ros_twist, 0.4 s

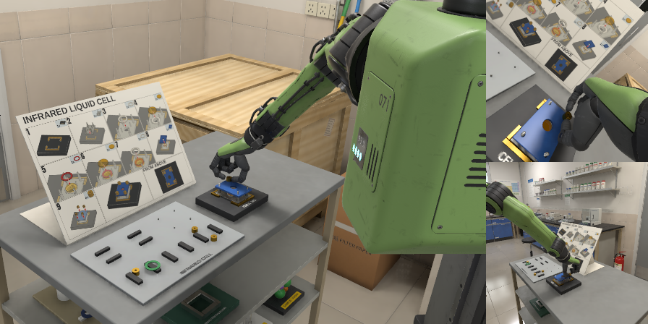R 199 -719 45, 0 0 -100, 84 -55 0, 8, tips 17 31 107, 21 63 108, 7 44 75, -10 40 66. Base. Camera 320 457 658, -12 -90 -42, -99 10 7

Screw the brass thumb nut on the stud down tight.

twist: {linear: {x: 0.000, y: 0.000, z: 0.000}, angular: {x: 0.00, y: 0.00, z: 0.00}}
gripper: {position: 0.000}
thumb: {thumb_x: -0.009, thumb_y: 0.017, thumb_z: -0.003}
index: {index_x: 0.004, index_y: -0.019, index_z: -0.002}
middle: {middle_x: 0.000, middle_y: 0.000, middle_z: 0.000}
ring: {ring_x: 0.000, ring_y: 0.000, ring_z: 0.000}
cmd_vel: {linear: {x: 0.000, y: 0.000}, angular: {z: 0.000}}
